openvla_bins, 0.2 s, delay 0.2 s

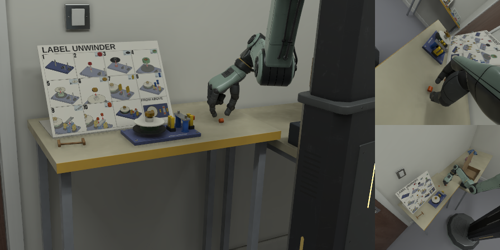R 117 -46 1722, -9 87 49, -93 10 -35, 16, tips 20 32 148, 20 81 150, 8 53 87, -14 48 79. Base. Camera 1372, 4 -95 -31

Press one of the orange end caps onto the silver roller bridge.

126 121 125 145 169 134 33 128 128 128 128 128 128 128 128 128 128 128 128 128 128 128
